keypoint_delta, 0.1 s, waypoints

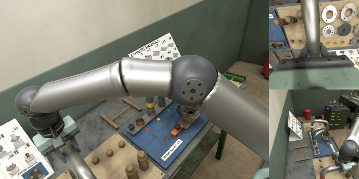R -283 440 307, 0 100 0, -73 0 -68, 38. Base. Camera 675, -10 58 81, 99 16 0

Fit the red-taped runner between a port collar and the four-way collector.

R501484500491500493505500507 B500499500
